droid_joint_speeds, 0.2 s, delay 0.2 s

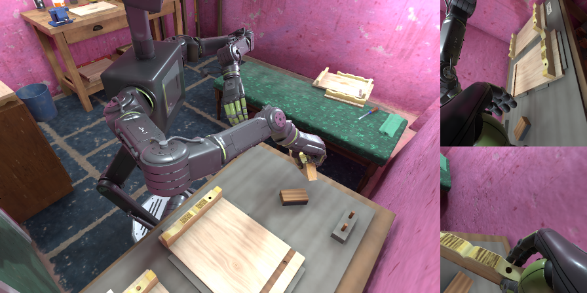R joints 111 48 -110 105 -119 50 -129, 580 -180 220, 23 -4 -97, 92 33 21, 19, tips 16 26 124, 23 61 125, 5 60 125, -10 43 56, -22 42 51. L joints 87 40 -75 138 69 -58 6, 339 -12 231, 40 -15 -90, 2 99 -15, 62, tips 15 -8 125, 21 -85 126, 4 -85 125, -12 -86 122, -27 -88 109. Torso joints 442. Base. Camera 417 -751 797, -14 71 -69, 98 19 1

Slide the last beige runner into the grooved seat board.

[0.21, -0.30, 0.03, 0.27, 0.07, 0.14, -0.27, 0.95, -0.006, 0.000, 0.000, 0.000, 0.000, 0.000, 0.000, 0.007, 0.005, 0.000, 0.000, 0.000, 0.000, 0.000, 0.000, 0.03, 0.43, 0.22, -0.09, 0.94, 0.09, -1.49, 0.35, 0.000, 0.000, 0.000, 0.000, 0.000, 0.000, 0.000, 0.000, 0.000, 0.000, 0.000, 0.000, 0.000, 0.000, 0.000, -0.001, 0.000, 0.000, 0.00]
